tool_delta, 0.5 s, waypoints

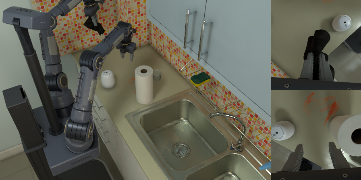R -91 1042 1404, 2 99 14, 88 5 -47, 50. L -292 949 1663, 16 99 -4, -36 2 -93, 9. Base. Camera 1339, -3 68 73, 100 4 0

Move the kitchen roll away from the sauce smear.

R494602484492488529500 L500500500500500500496 B500500500
